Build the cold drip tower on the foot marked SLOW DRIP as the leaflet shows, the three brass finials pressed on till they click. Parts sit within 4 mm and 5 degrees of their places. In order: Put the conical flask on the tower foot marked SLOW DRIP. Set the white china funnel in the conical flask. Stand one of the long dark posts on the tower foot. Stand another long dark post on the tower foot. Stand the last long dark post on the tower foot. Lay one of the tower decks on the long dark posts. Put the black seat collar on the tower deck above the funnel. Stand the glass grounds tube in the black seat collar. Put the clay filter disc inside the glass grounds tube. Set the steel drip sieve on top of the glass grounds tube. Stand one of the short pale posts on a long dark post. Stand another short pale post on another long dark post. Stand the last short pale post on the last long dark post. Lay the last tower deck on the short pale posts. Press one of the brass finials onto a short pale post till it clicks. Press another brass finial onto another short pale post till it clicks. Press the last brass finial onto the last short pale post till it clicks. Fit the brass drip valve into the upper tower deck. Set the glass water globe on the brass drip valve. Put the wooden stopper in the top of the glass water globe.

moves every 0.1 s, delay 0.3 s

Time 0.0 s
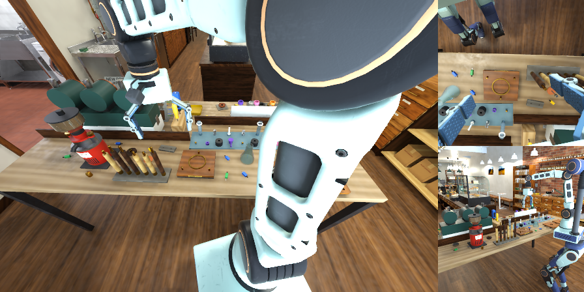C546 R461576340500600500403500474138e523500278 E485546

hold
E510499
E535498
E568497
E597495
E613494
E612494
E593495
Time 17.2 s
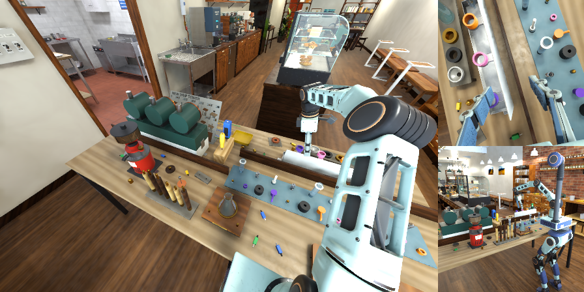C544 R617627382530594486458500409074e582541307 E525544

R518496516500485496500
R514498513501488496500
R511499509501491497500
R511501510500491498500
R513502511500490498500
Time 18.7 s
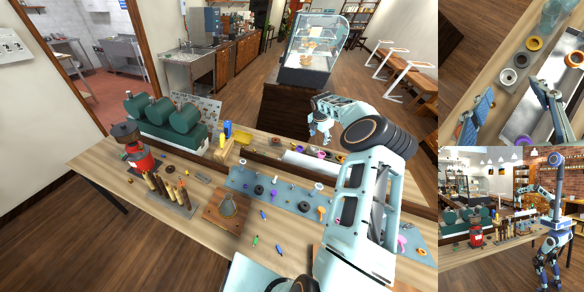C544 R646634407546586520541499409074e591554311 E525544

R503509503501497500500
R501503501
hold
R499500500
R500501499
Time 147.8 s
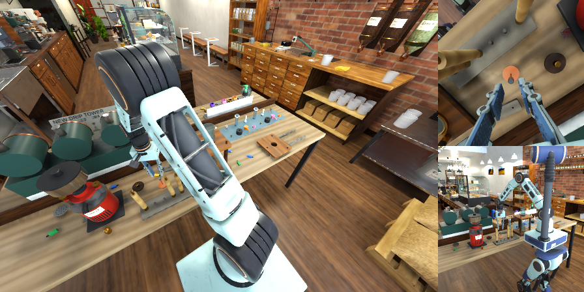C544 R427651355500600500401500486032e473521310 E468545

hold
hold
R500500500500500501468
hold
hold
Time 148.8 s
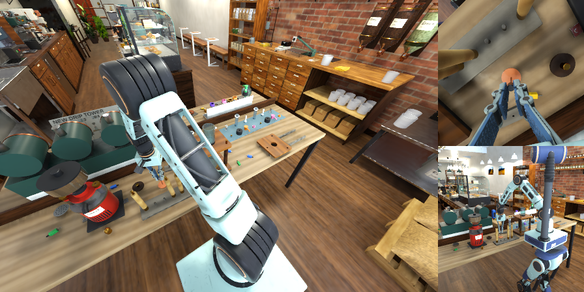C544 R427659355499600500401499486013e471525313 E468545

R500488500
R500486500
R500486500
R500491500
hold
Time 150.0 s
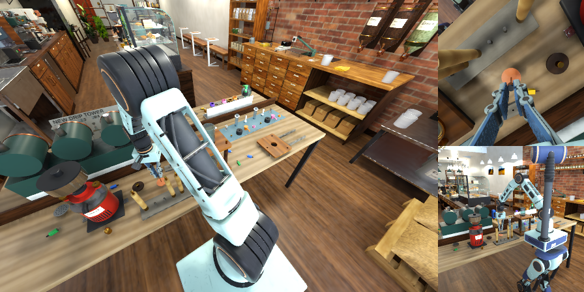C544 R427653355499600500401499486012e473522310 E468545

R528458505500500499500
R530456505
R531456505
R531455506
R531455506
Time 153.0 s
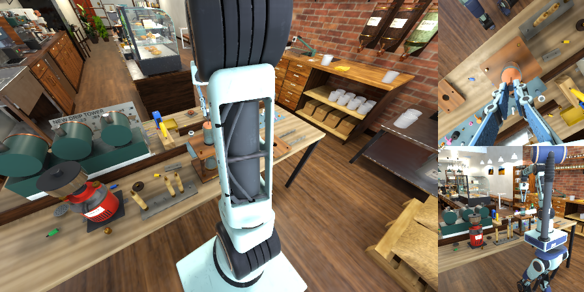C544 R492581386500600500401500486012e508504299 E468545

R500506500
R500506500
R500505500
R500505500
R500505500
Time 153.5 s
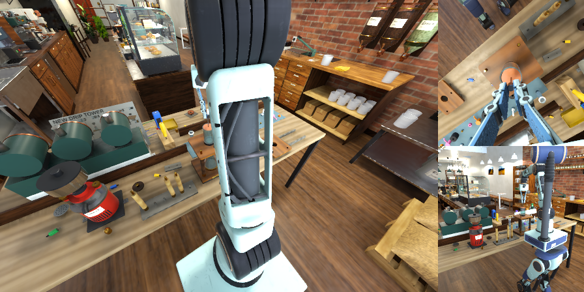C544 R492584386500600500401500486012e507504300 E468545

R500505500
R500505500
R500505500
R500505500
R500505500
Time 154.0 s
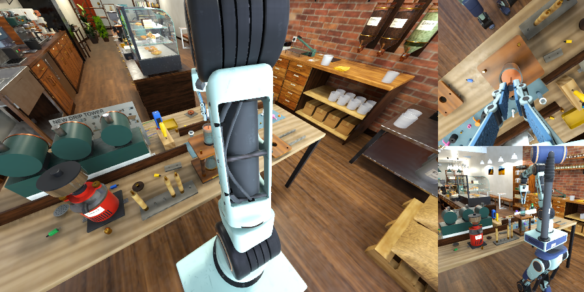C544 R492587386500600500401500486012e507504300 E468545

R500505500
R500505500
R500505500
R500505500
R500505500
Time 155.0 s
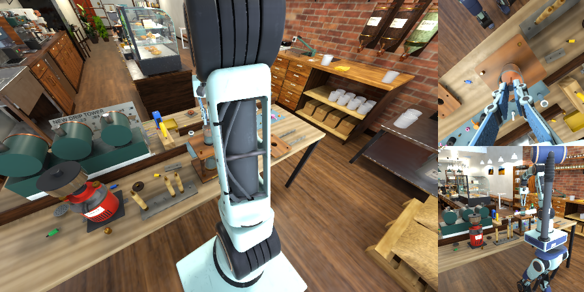C544 R492593386500600500401500486012e507505301 E468545

R500505500
R500505500
R500505500
R501505500
R501505499
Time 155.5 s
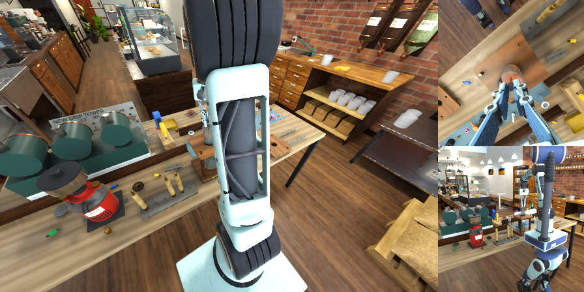C544 R492596386500600500401500486012e506505301 E468545

R500505500
R500505500
R500505500
R500505500
R500505500
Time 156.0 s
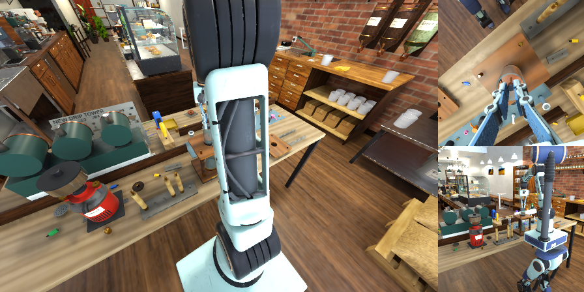C544 R492599386500600500401500486012e506505302 E468545

R500505500
R500505500
R500505500
R500503500
hold
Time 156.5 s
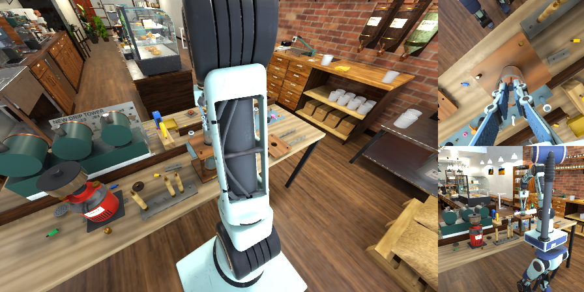C544 R492602386500600500401500486012e506506303 E468545

hold
R500501500500500500510
R500501500500500500505
hold
hold
R500496500
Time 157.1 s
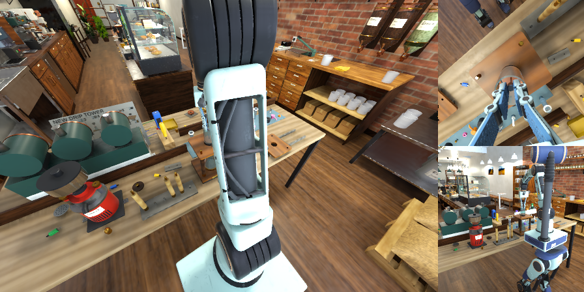C544 R492603386500600500401500486012e506506303 E468545

R500488500
R498480499501500500540
R493474497501500500540
R489477495501499500540
R486486495501499500540
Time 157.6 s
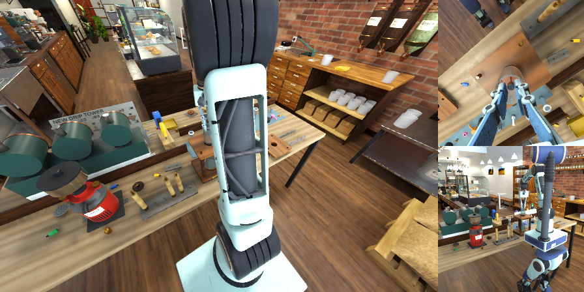C544 R492601386500600500401500486017e506505302 E468545

R480494493502499500540
R472497490504498501500
R461497487505497501500
R453497486506496501500
R448499485507496502500
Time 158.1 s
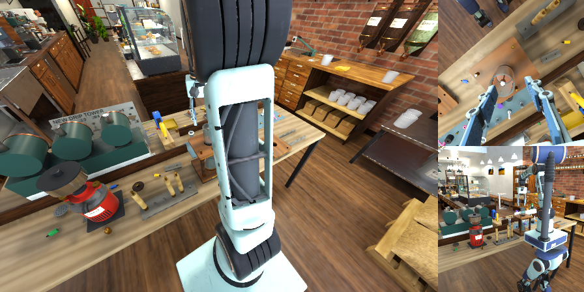C544 R486591383500600503401501485065e506504297 E468545

R447499484508496502500
R448499483508496502500
R446500484507495502500
R447500485507495503500
R447500484507496503500
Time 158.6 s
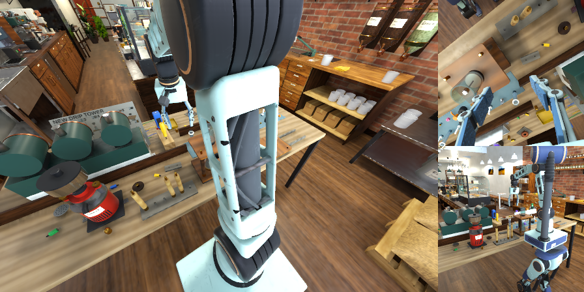C544 R460590376497599516402501479077e505502290 E468545

R448500484507496503500
R447500485507496503500
R448500485507496503500
R448500484507495503500
R446500483508495503500
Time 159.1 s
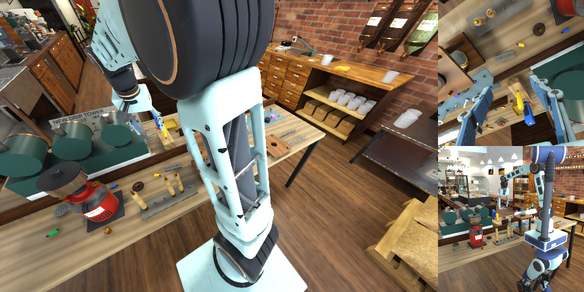C544 R431590367492595529404501471077e499503288 E468545

R448500485508496503500
R448500485507496504500
R448500484507495504500
R448500484507495503500
R447500484507496504500
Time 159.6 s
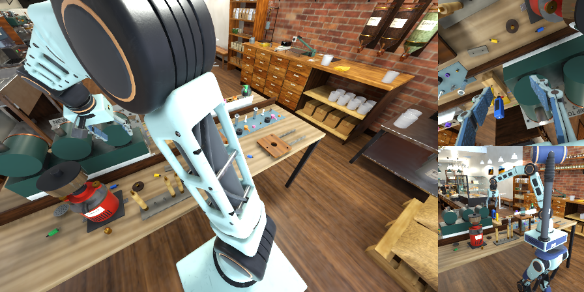C544 R402590358485590541407501463077e487506288 E468545

R448500485507496504500
R448500484507495504500
R448501484507495504500
R448502484507495504500
R449504483507495505500
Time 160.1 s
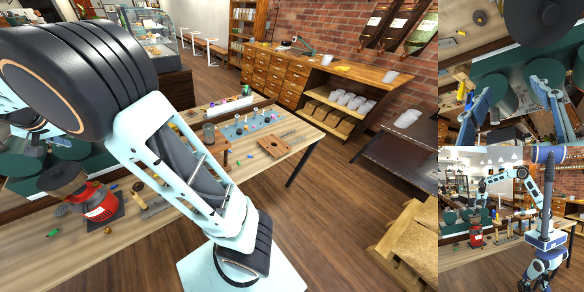C544 R373590350476583550410501456077e471514287 E468545

R449507482506495505500
R450510481506495504500
R451514481506495504500
R455519480506494504500
R460526478505494504500
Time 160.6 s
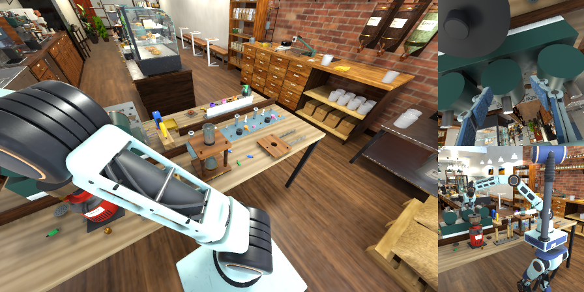C544 R344592340466574557414500449077e454527282 E468545

R469529480503495503500
R479527484502496502500
R489523488501497502500
R495520491500497501500
R497525490499497500500
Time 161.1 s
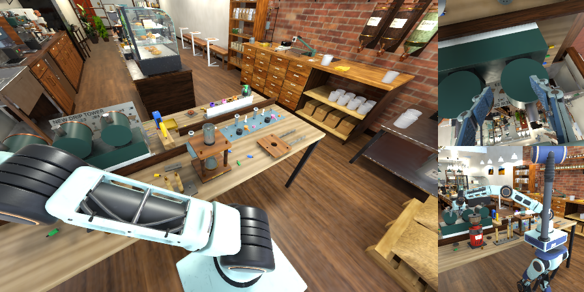C544 R322604329457567560419501441077e439547277 E468545

R497536487499497499500
R499546484498497499500
R502551484498496499500
R505551486498496498500
R508552487497496497500
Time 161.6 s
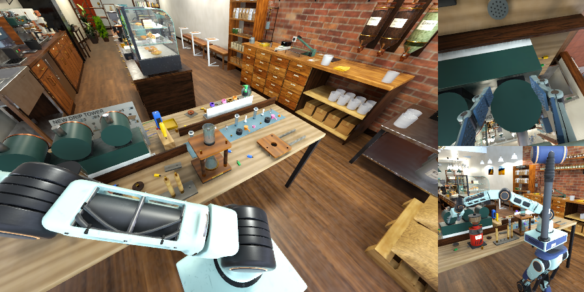C544 R318618322453567558423500437077e436552274 E468545

R509551488497496497500
R511549490497497497500
R511542492497498497500
R508530495497498498500
R505516497
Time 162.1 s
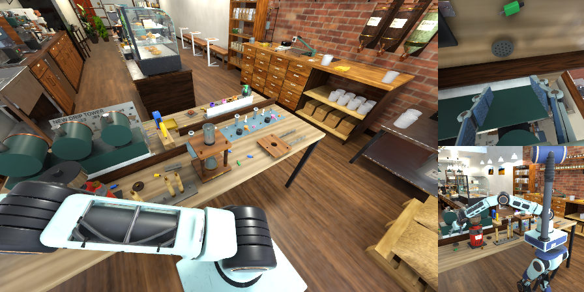C544 R321647315452571551427501431077e433559270 E468545

R502506499
hold
hold
hold
hold
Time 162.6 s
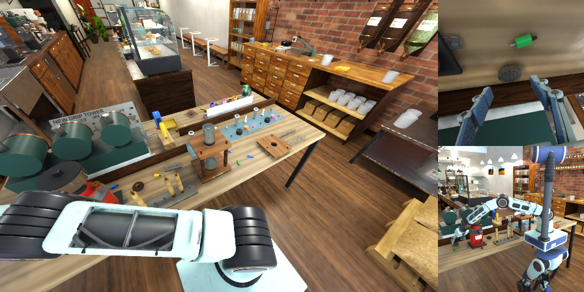C544 R324661312453574547429500429077e432563269 E468545

R497506504
R493513509
R489520513
R487521514500499500500
R489518513
R492512508
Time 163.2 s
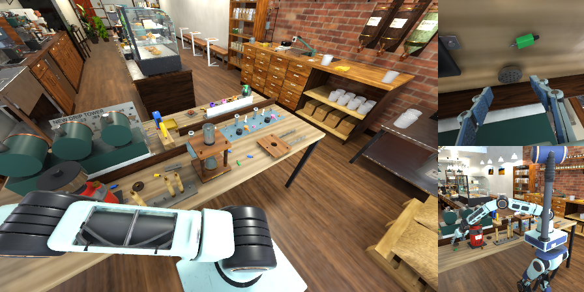C544 R323664314453574548429500429077e431566271 E468545

R496505504
R498502501
hold
R500500500500500500471
hold
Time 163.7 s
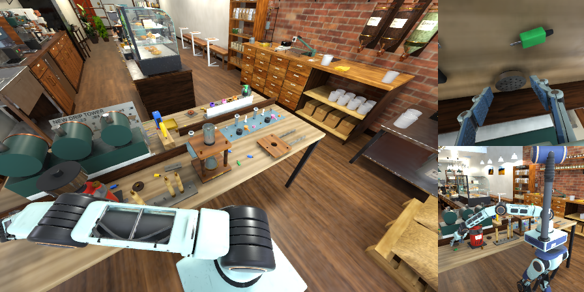C544 R318672319453574547430500429077e429579276 E468545

hold
hold
hold
hold
R500499500
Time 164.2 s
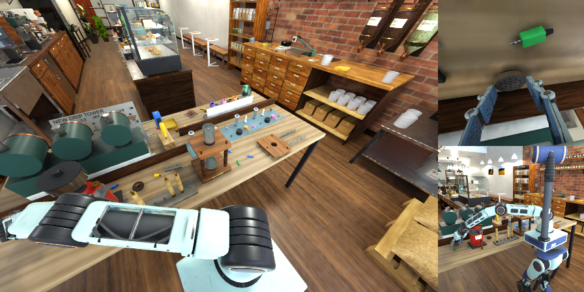C544 R318672319453574547430500429058e429579276 E468545

R500494500
R500488499
R500485499
R500486500
R500492500
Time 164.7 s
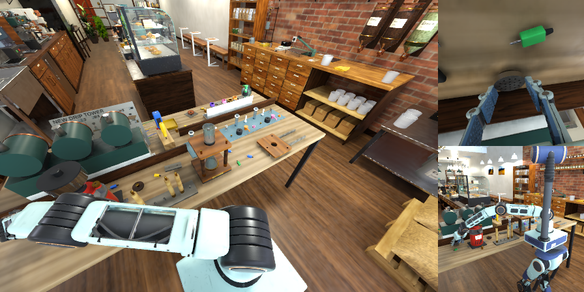C544 R318671319453574547430500429058e429578276 E468545

hold
R500500500
hold
R500498500
R500491500
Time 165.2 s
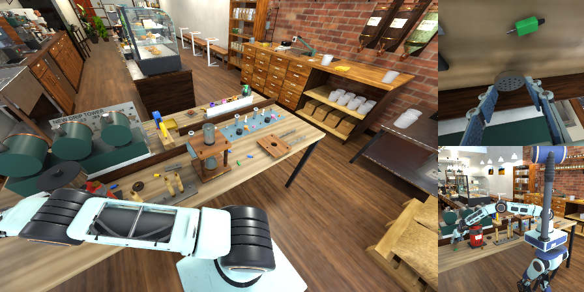C544 R318665319453574547430500429058e429574276 E468545

R500482500
R501469500
R500457500
R500449500
R501448501
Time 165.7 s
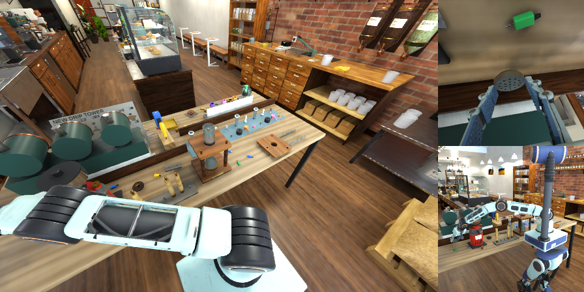C544 R318660319453574547430500429058e430572276 E468545

R501447501
R502448501500499500500
R504447502
R508447503
R512450506500499500500
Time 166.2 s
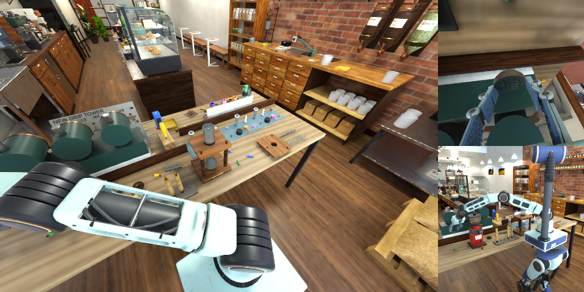C544 R318632319452574547430500429058e435556278 E468545

R516451509e521468510
R523455512500499500500
R529459515500499499500
R534465517500499499500
R538470520500498500500
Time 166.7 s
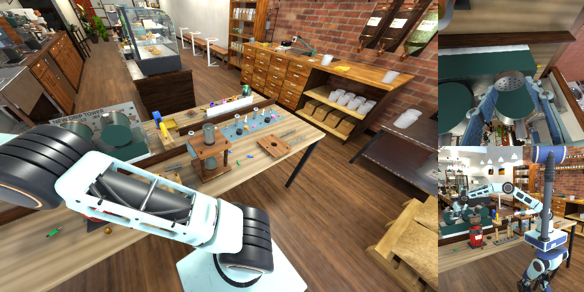C544 R325604322451574546431500427058e444539281 E468545

R542478522500498500500
R545483523500498499500
R545488523
R545493523500499499500
R546497524500498500500
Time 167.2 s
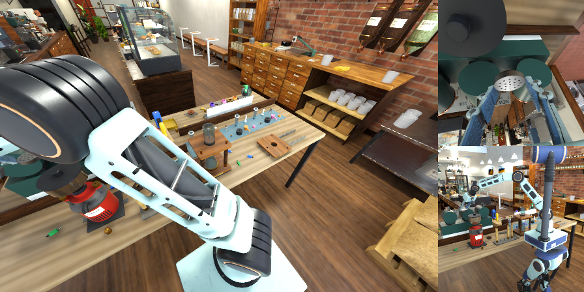C544 R345588333449574544434500425058e463519285 E468545

R546499524
R547500525500499499500
R546500524500498499500
R547500524500498499500
R548499525
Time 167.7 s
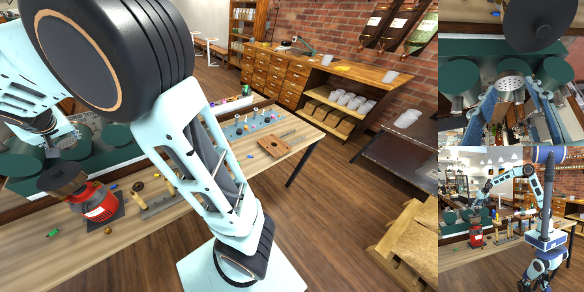C544 R371585346448574543437500423058e484507287 E468545

R547500524500499499500
R547501523500498499500
R548501522500498500500
R548501522500498500500
R548501521500498499500
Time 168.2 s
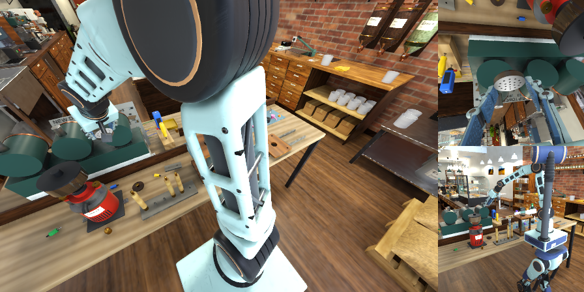C544 R397586359447574541439500421058e501502286 E468545

R549501519500498499500
R550501518500498499500
R550502517500498499500
R550504516500498500500
R550504514500498500500
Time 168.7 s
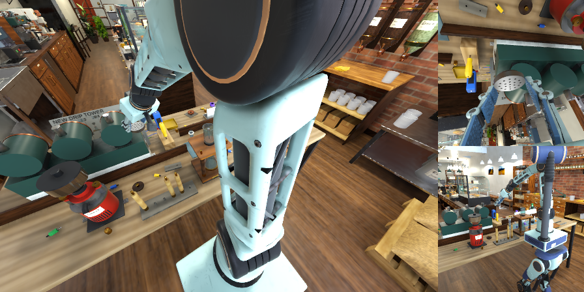C544 R424586371445574539442500418058e512500280 E468545

R551503513500498499500
R551504512500498499500
R551505512500498499500
R552504511500498500500
R552505509500498500500
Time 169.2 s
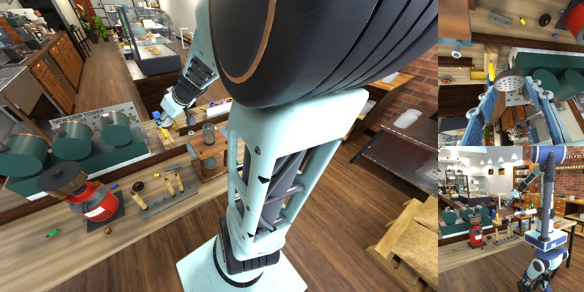C544 R451588379444574537445500416058e516499277 E468545

R551505508500498499500
R549505506500498499500
R545505505
R535504504500499500500
R522502503
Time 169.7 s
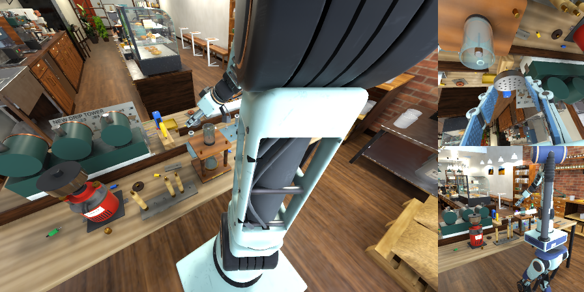C544 R480590384442574534449500414058e518499280 E468545

R510502501
hold
hold
R499499500
hold
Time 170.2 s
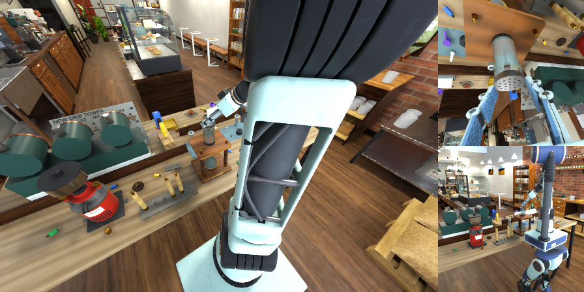C544 R493592385442574534450500413058e520500284 E468545

hold
R500501500
R499503501
R499505501
R499505500
R499505500
R500505500
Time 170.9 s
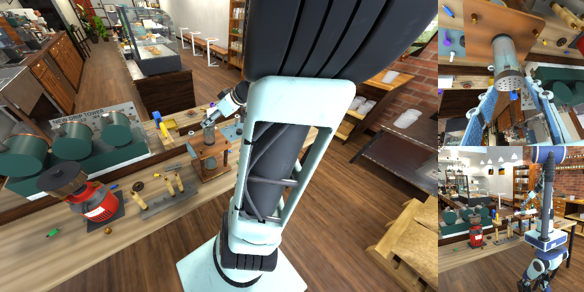C544 R493592385442574534450500413058e520500285 E468545

R500505500
R500505500
R500504500
R500502500
hold
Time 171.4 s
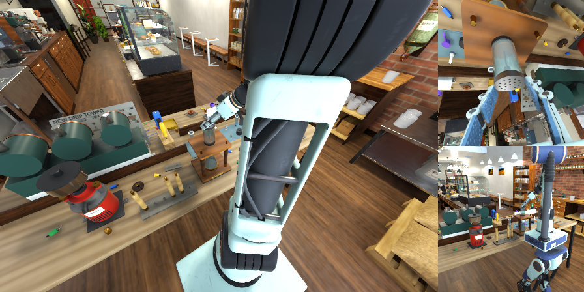C544 R493595385442574534450500413058e520500286 E468545

hold
R500501500500500500513
hold
R500500500
hold
R502497498
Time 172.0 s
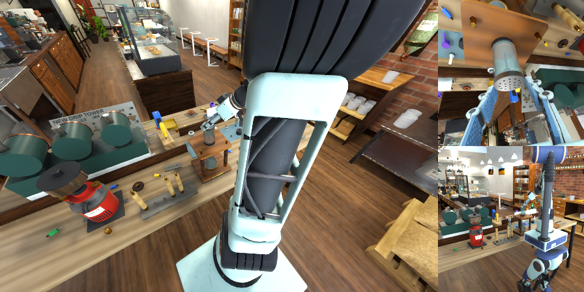C544 R493596385442574534450500413060e520500287 E468545

R506492496
R509486493499499499500
R508481491499499498500
R495479490498497495469
R476480489496493492500
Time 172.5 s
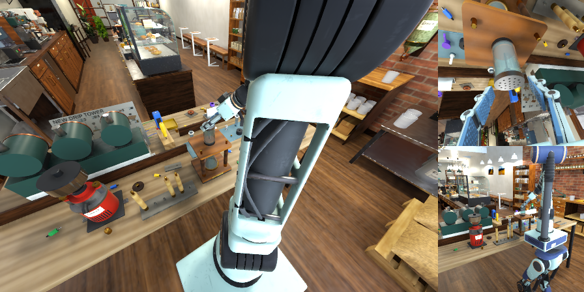C544 R494595384442574534450500413071e520500285 E468545

R461484488494490489500
R456487487494490487500
R458496483494490486500
R462509478495489486500
R468522475496489486500
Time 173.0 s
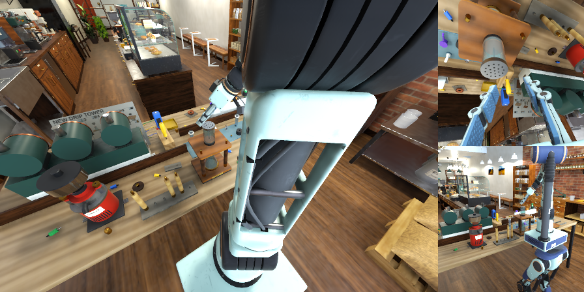C544 R487585379448582524459500409047e519499279 E468545

R473531472496490487500
R477537470497490487500
R481541470497490488500
R484542471498492489500
R486543472498492489500
